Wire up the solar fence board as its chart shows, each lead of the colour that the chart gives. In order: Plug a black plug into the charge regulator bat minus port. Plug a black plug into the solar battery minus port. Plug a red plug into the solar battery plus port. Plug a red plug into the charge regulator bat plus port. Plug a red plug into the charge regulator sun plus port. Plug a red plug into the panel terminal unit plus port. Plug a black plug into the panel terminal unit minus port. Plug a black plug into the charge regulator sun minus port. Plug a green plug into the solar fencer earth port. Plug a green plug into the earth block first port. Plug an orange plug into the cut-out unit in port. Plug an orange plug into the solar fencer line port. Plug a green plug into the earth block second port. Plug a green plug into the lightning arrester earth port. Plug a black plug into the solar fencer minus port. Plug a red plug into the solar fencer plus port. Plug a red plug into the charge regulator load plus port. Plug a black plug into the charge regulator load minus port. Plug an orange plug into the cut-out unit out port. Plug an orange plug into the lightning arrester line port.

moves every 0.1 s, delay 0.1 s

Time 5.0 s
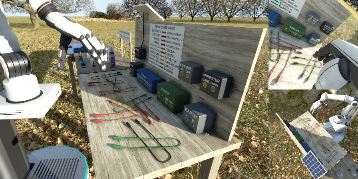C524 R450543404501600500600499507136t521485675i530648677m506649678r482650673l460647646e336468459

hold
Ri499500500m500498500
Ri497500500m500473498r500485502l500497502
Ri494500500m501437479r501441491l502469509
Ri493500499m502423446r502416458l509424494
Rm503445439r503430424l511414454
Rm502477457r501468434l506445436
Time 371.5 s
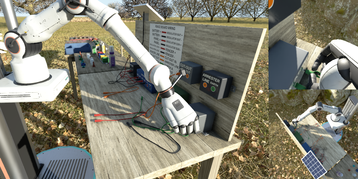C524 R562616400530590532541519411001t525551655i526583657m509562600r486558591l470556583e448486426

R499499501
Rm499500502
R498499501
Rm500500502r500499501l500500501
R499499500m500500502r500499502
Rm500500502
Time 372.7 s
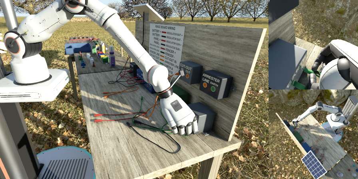C524 R560617400530590532541518411000t525551655i526583657m509562605r486557593l470556584e448486426

hold
R499499500t500502500i500498500l500499501
Rt500505500i501494500
hold
Rt500499500i500498500
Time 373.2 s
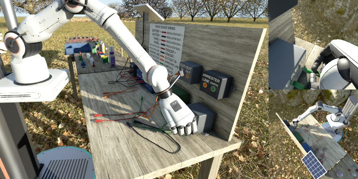C524 R560617400530590532541519411000t525553655i526580658m509562605r486557593l469555585e448485426

Rt500503497i500496497m500500499r500500499l501501499
Rm500500497r500501498l501501498
Rt501506498i501496498r500501497l501501497
Rm500500497
Rt501506498i501495498r500500498l500500498
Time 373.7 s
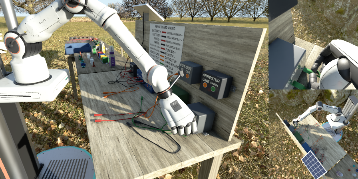C524 R560617400530590532541519411000t524553654i526579657m509562603r486558591l470556582e448485426

Rm500500498
Rt501506497i501494497m500500498r500500498l500500498
hold
Rt501508496i501493496m500500498
R500499501
Rt501509496i501492496r499501499l500500499
R501499501
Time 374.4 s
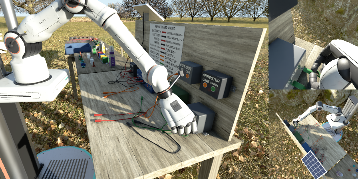C524 R560617400530590532541519411000t524553655i526579657m509562599r486557588l470556580e448485426

Rt502510495i502491495m500500499r500501498
R502500501
R503500502t503511495i502490495m500500498l501501499
R504499503
R505499504t503512494i502489494r500500499
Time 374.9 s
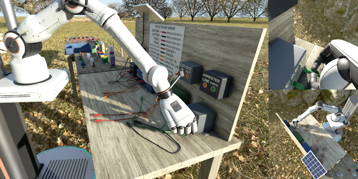C524 R560617400529590532541519411000t523554654i527579657m509562597r486559586l470557578e448486426

R506499505
R506498506t504513494i502488494m500500499l500500499
R507497506t505514494i502487493r499500499
R508497507
R509496508t505515493i502485492m500500499r500501499l501500499
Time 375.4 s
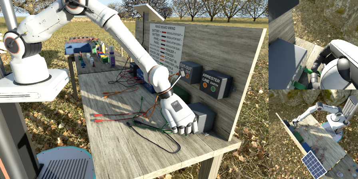C524 R561617400529590532540519410000t521554654i527579657m509562596r486558585l469557577e448487426

R509496508
R509497508
R507499508t505516492i504483490m500501499r499500499l500501499
R506498508
R505498507t504517491i503482489m500500498r500501498
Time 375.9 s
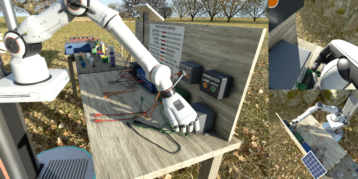C524 R563617402529590532540519410000t522555654i529580658m509563595r486559584l469558576e449488427

Ri499480487l501500499
hold
Rt505518491i504479487
hold
hold
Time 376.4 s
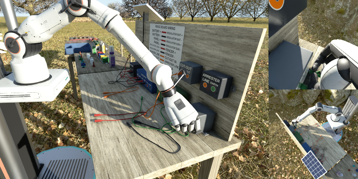C524 R564616402530590532540519410000t522555654i526580657m509562593r486560583l470558575e449488427

Rt505519489i505478486m500501499r499500499l500500499
R500500503
R498500501t505520489i505477486m500501498r499501498l500501499
R496499500
R495500500500500500500t505522488i505476485
hold
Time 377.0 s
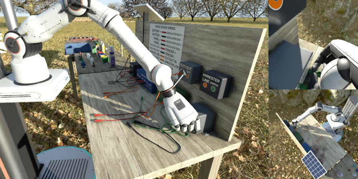C524 R564616402530590532541519411000t522555654i526580657m509564591r485560581l469559574e449488427

Rt505523487i506475484m500500499r500500499l500500499
hold
Rt505524486i506474483r500501498
R498499502t502514493i503485492r500501499
R500499503t500501499i500498499r500500501l500500501
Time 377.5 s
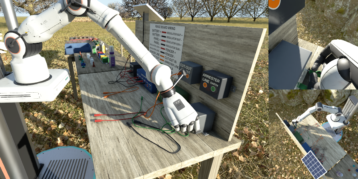C524 R563616402530590532540519410000t522555654i526580657m509564590r486561580l468559573e449487427

R501499503t500499500i500501500m500500501
Rt501498500i500502500
Rt501498500i500502500
R499500501t500497500i499502500
Rt501493500i499507499m500499505r500499503l501500502
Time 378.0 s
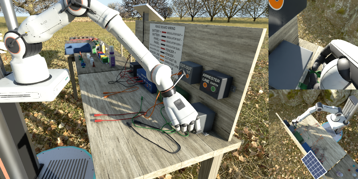C524 R564616402530590532541519411000t522552655i526583657m509564591r486560581l468559574e449488427

Ri499507499m500499508r500501505l502496505
Rt502495500m499500509r500498508l501498504
Ri500501500m499500508r500499505l500499503
R497499499t501503500m500499507r500497507l501499507
R494500498t501507498i501495498m500499503r500498504l501499505
